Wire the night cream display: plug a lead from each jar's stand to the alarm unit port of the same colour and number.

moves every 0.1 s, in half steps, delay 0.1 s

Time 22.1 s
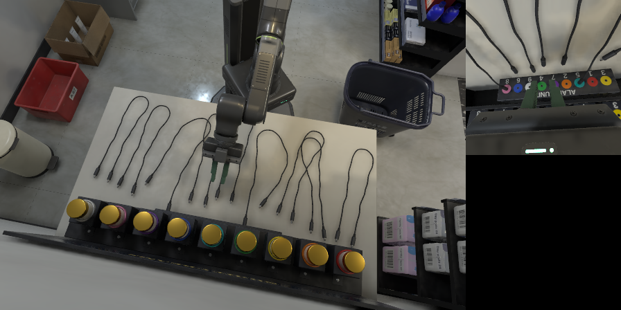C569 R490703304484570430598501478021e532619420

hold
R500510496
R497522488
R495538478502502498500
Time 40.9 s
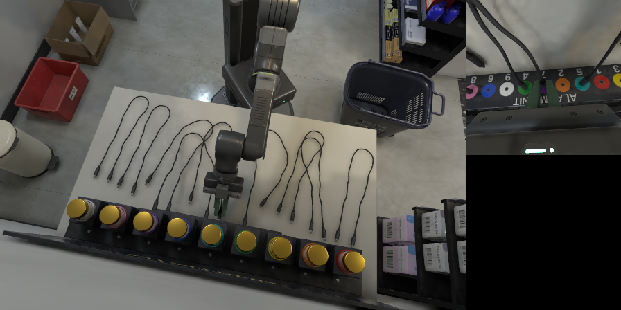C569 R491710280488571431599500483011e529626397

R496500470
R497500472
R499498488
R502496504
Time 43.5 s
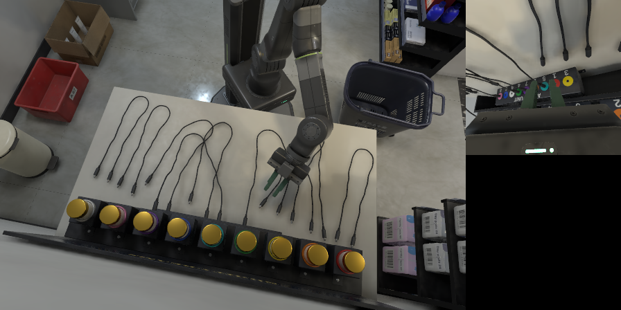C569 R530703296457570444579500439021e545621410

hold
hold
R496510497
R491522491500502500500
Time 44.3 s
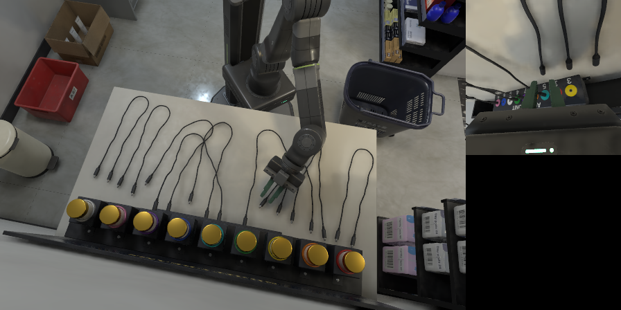C569 R527712292456571444579500438021e545624404

R496530497
R498520500
R498508502
R500502502
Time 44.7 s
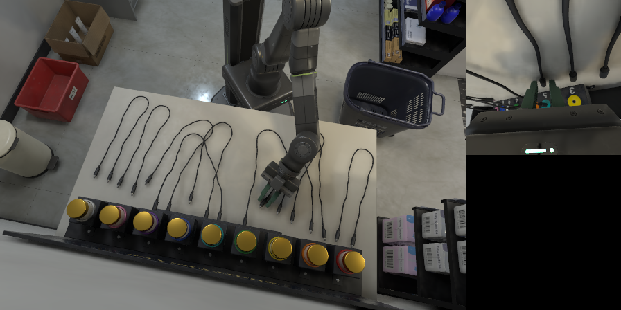C569 R526718291456571445578500438021e545626399

hold
R500498502500500500479
hold
hold
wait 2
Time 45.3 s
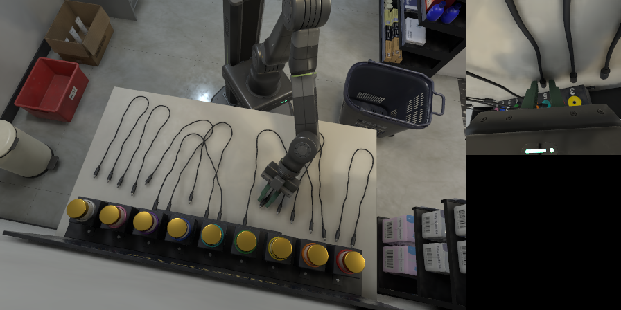C569 R526719291456571445578500438011e545626398

hold
R500496502
R500480502500498500500
R500460502500494500500
R494432503500486500500
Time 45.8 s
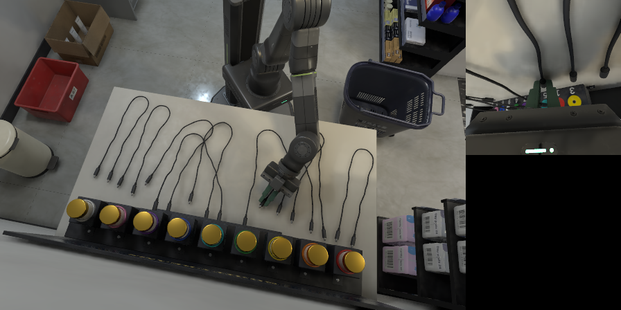C569 R526717291457571444579500438010e545626399

R484414502498478500500
R460416499498474500500
R437428497500472500500
R421438495500472502500
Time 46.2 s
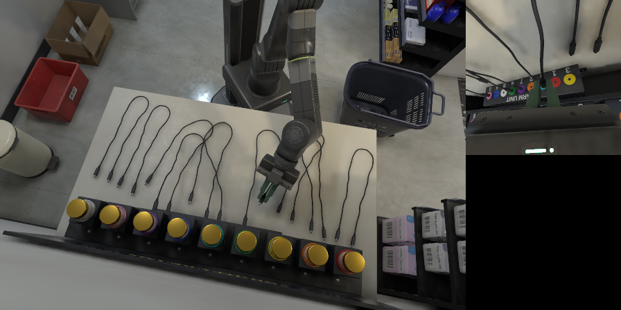C569 R522702291465571438587499450010e542622409

R415444496500474502500
R413448494500474502500
R416452492500474502500
R429460480500478500500
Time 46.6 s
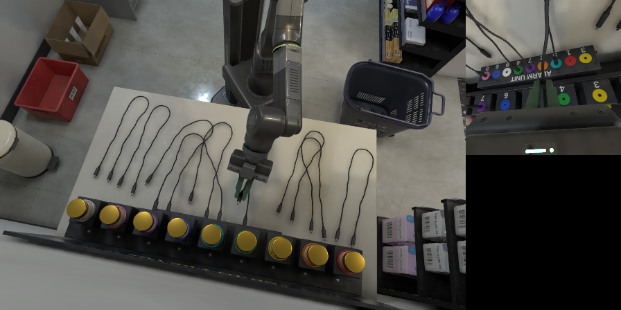C569 R504689289478571433595499469010e536620414

R448470470500482500500
R470484467500488502500
R487492473
R496498486
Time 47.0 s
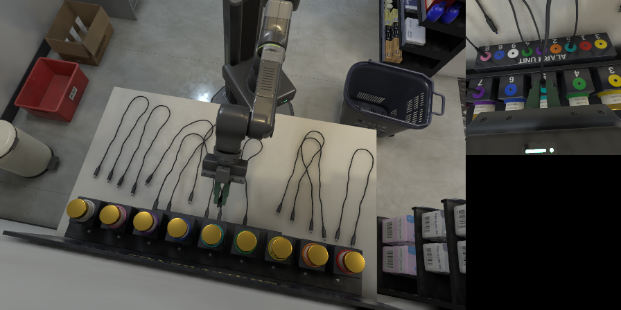C569 R492683283487571430598500482010e531622409

hold
hold
hold
R501506492500498500500
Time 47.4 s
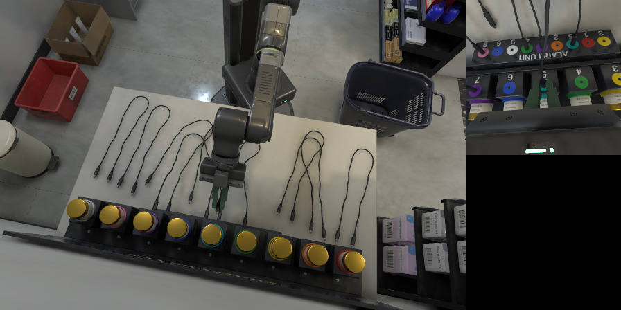C569 R491683281487571430598500482010e530622407

R500514484
R500512482
R500500484
R498498484
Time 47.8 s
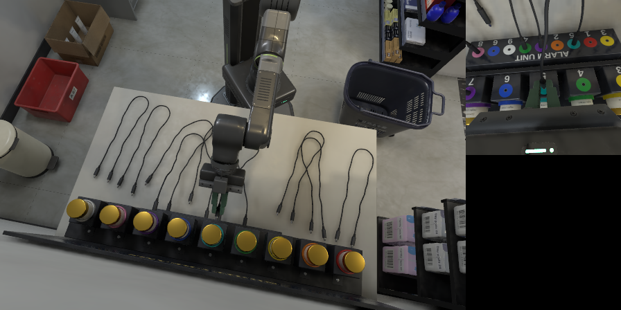C569 R491685278488571430599500483010e530624404

R498498482
R498500482
R497502478
R499502476
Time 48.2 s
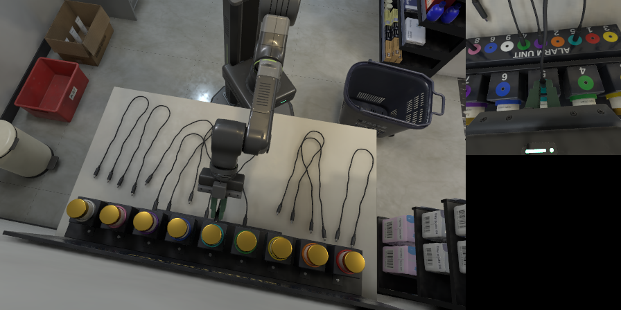C569 R491685275488571431599500483010e529625401

R500502480
R501500490
R502498498
R502498502
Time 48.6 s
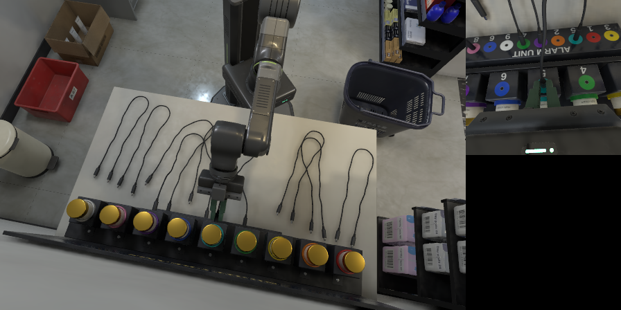C569 R490685274488572431599500483010e529626399

hold
R502498500498498498500
hold
hold
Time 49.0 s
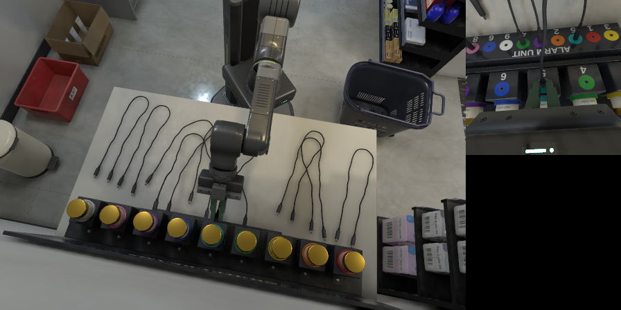C569 R490685274489571431599499484010e529625400

R502498502500500500500
hold
hold
hold
R502498502500500500511
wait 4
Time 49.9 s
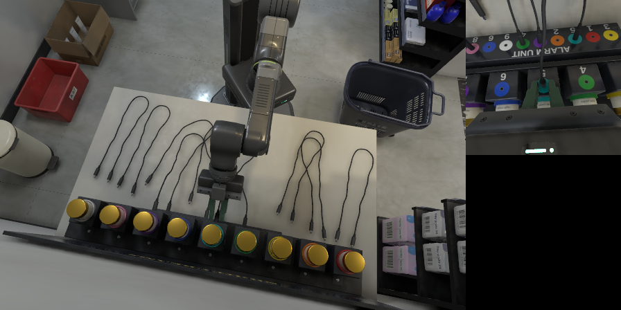C569 R491685274489571431599499483021e529625400

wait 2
R501486510498500502500
R505470522
R513450541498502500500
R519440558500506500500
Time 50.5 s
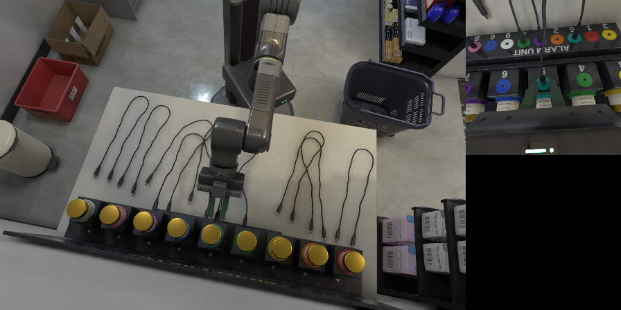C569 R491682276488571430599500483021e530624402

R537460570500508502500
R553498574500510502500
R563530569500512500500
R566546565500514500500
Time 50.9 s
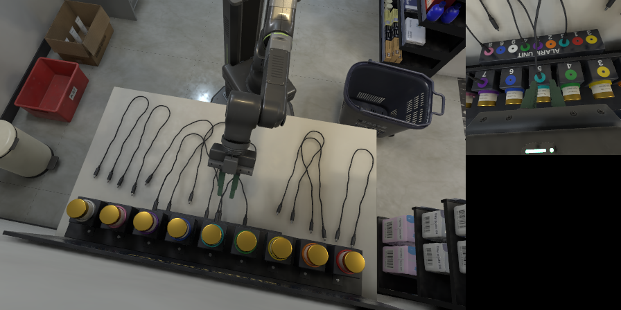C569 R498676290484570431598501478021e534619417

R569554558500514500500
R572554550500512500500
R578554527500510498500
R582552498500508498500
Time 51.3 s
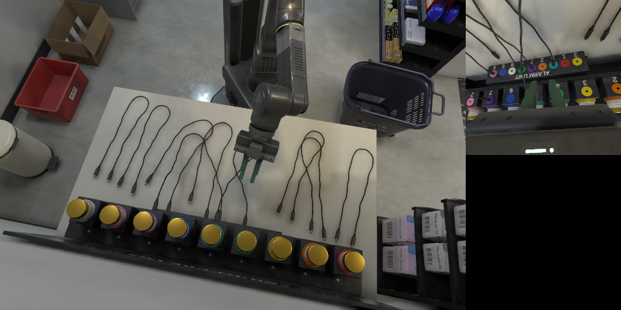C569 R513686302477570433595501468021e537617428

R583550474500506500500
R582546460500504500500
R574540459500504498500
R562532462
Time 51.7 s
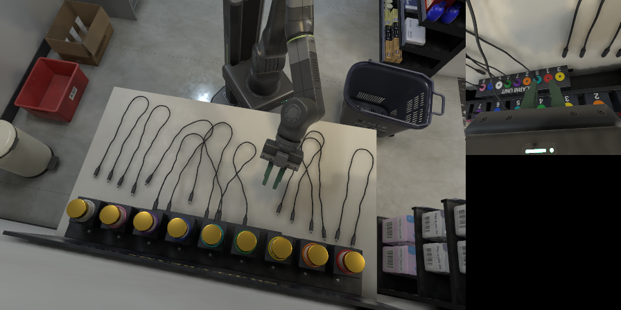C569 R530697298473570434593501464021e541619420

R547522472
R530514484500500500500
R515506494
hold
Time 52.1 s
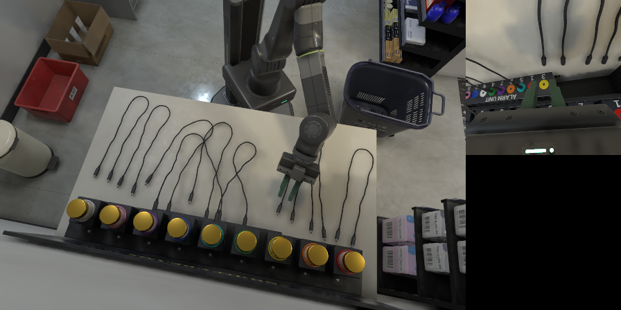C569 R541703292473570434593500462021e545621411

hold
hold
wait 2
R498500500
hold
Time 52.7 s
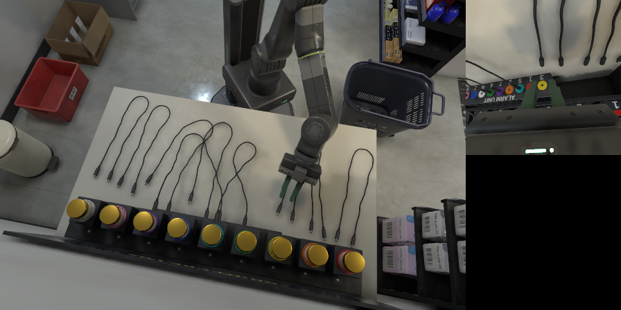C569 R542703292473570434593500462021e546621411

hold
hold
R495516493500502500500
R490534485
R489552477500502500500
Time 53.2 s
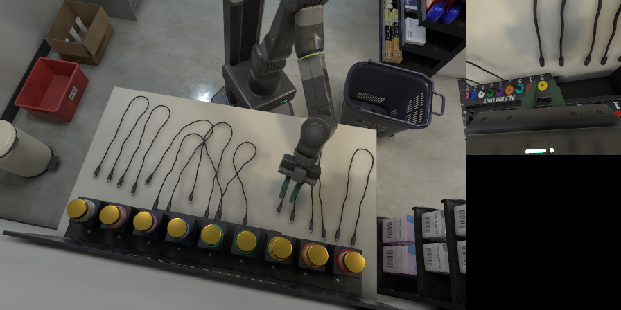C569 R541705291473570435592500462021e546622409

R489560477500502498500
R492552485500502498500
R498534496
R500514502
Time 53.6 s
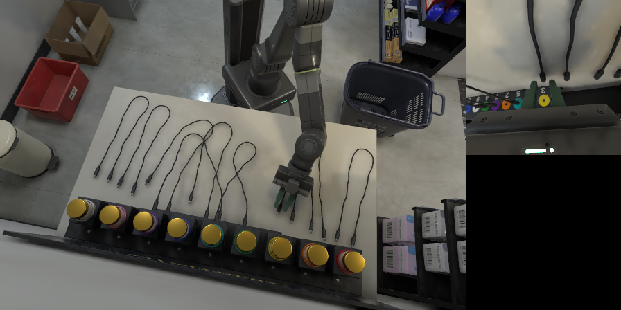C569 R539716286472571435592500460021e547625400

hold
hold
R498498502500500500479
hold
hold
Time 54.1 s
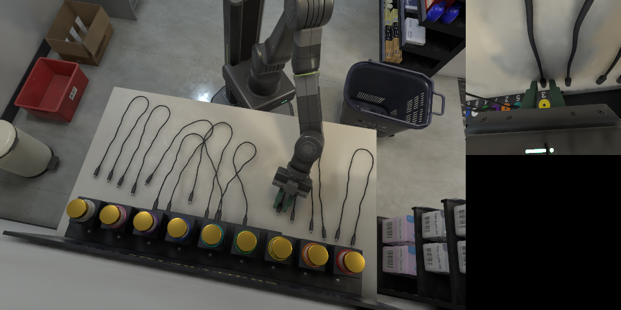C569 R539718286472571435592500460021e547626399

hold
hold
hold
R500496502
R500482502498498500500
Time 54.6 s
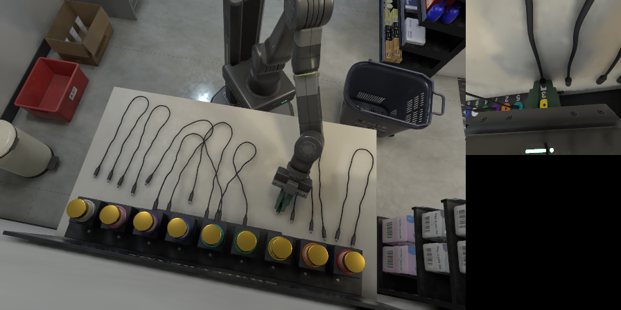C569 R539718286472571435592500460011e547626399

R498464500498492500500
R489444495500484500500
R478436486500476500500
R469452476500474500500
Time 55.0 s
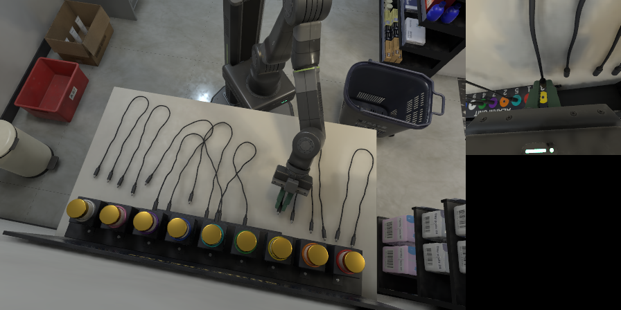C569 R538712285476571433594500466011e545624403

R466478466500478502500
R476502471500486502500
R490512481500492500500
R497508492
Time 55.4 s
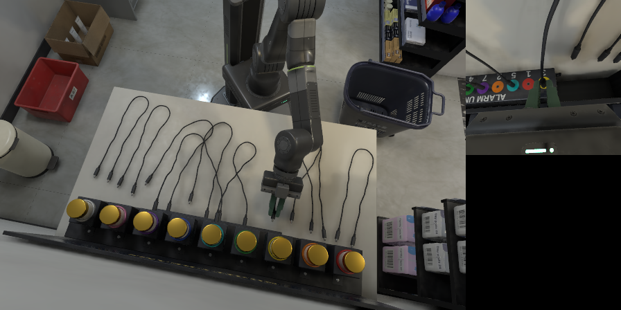C569 R532706279487571431598500481011e542624402

hold
hold
hold
hold
R499508494
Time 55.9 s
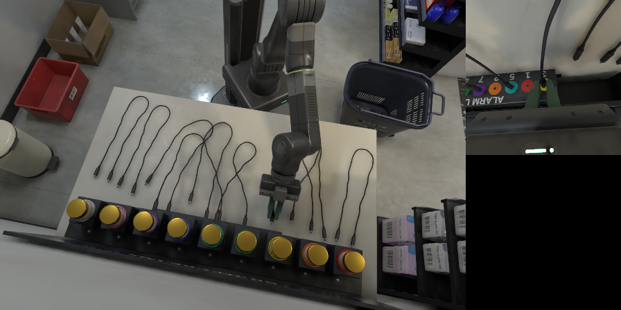C569 R531708278488571430598500483011e542625400

R498516486500500502500
R498512482
R498500484
R498498484
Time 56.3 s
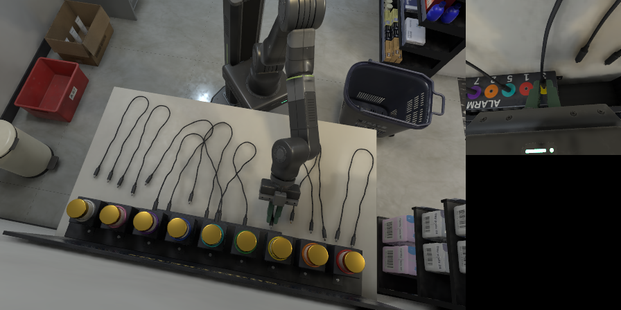C569 R531710275487571430598501483011e542626397

R496498484
R496498482
R496500480
R495500478
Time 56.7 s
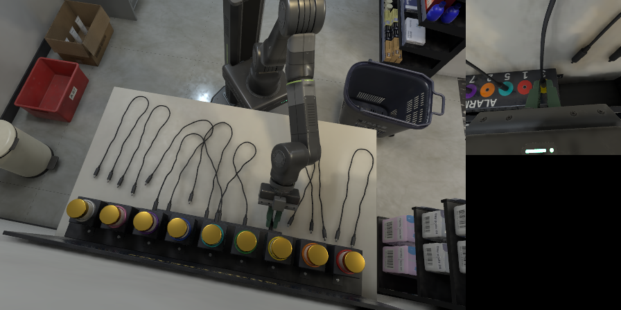C569 R531710271487571431598501483011e542628394

R496500482
R499498492
R500498500
R500498502
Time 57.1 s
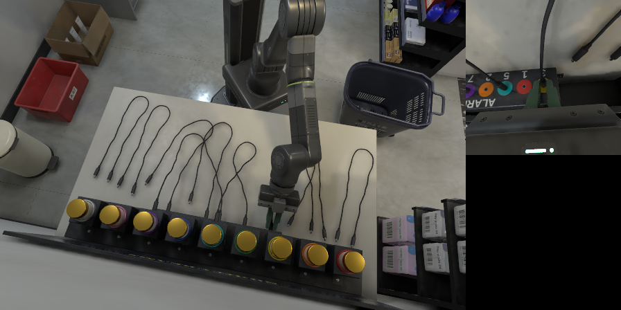C569 R530710271487572431598501483011e543628393

R500498502
hold
hold
R500498502498500500510
hold
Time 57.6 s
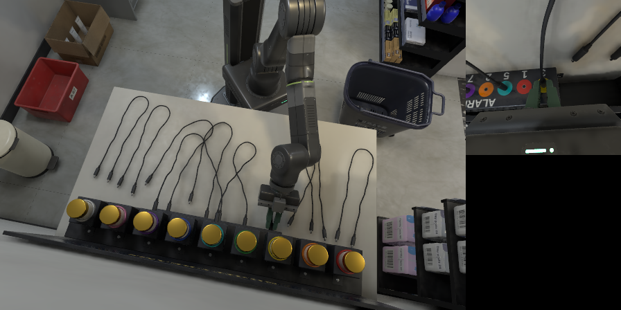C569 R530710271487571431598500483011e542628394

hold
hold
hold
hold
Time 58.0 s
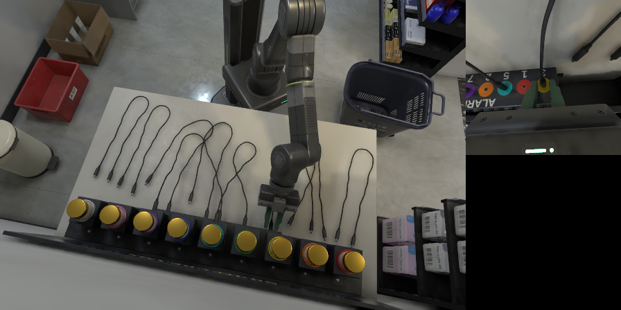C569 R530710271487570430598500483021e542628394

R503490508
R508474517500502500500
R527464525500504498500
R557460525500506498500
R583470518500508500500
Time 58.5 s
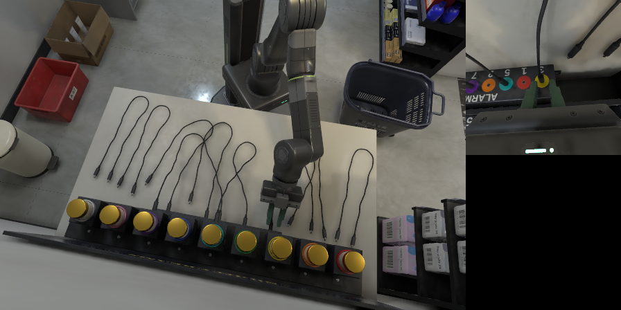C569 R533706274487570430598500481021e543626398

R597486504500508500500
R604498494500508500500
R606502491500508500500
R604502494500506500500
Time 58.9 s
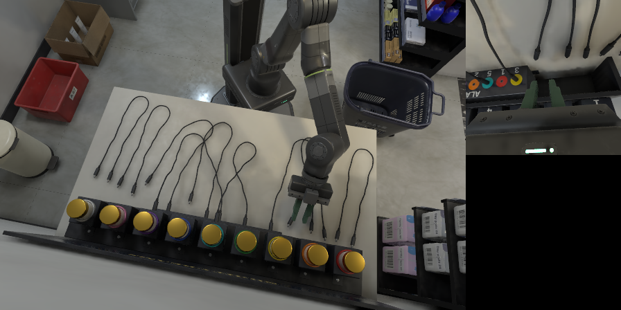C569 R553702275483571431597500475021e550626399

R604500494498506500500
R598500492500506500500
R586500494500506500500
R566498496
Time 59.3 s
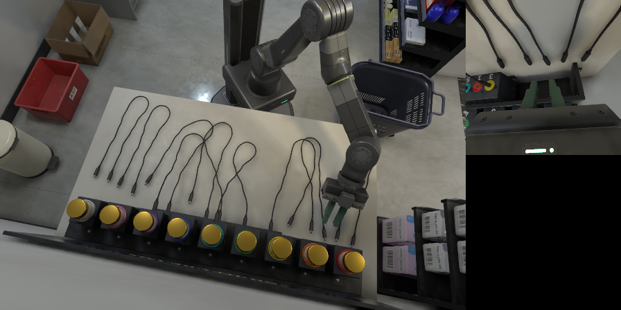C569 R575703273479570432595500470021e560631394

R544498499500502498500
R524498499500502498500
hold
hold
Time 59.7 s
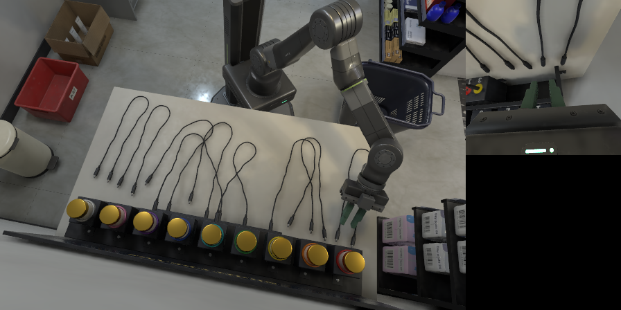C569 R586703272477571433595500468021e566633392

hold
hold
R497510494
R495522489500502500500
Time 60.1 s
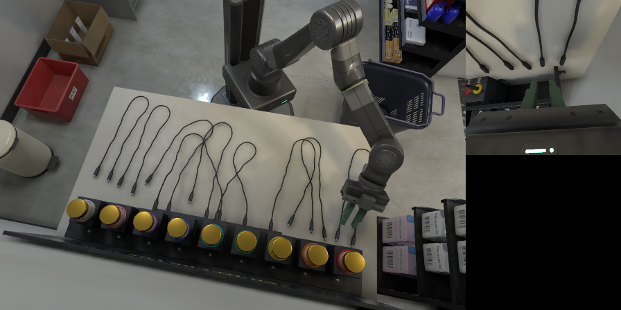C569 R586703272477571433595500468021e566633392

R491538479
R489546475500502500500
R489548479500502500500
R494544487
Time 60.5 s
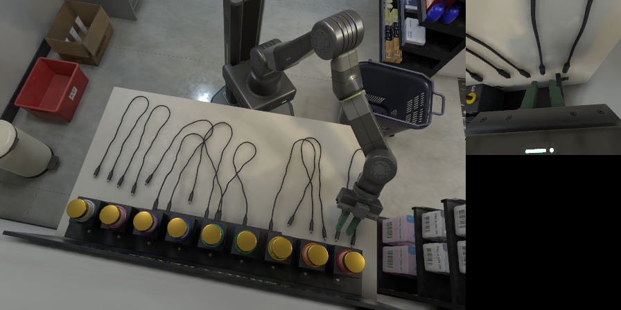C569 R584712267476571434594500466021e567637387

R497532494
R498520500
R498508502
R500502502
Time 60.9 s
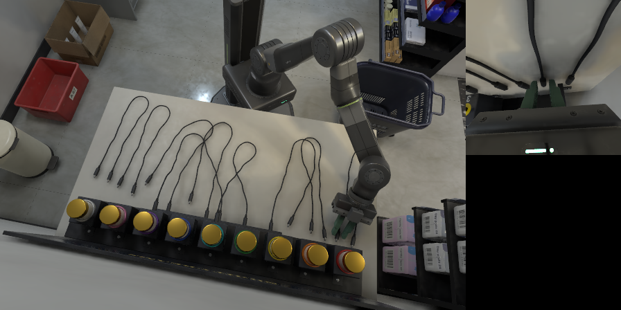C569 R584718266476571434594500466021e568640383

hold
R500498502500500500479
hold
hold
hold
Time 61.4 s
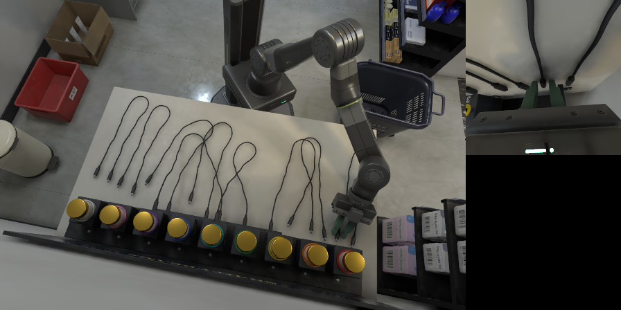C569 R584719266476571434594500466011e568640383

R500496502
R501480506
R499460512
R500438530500496500500
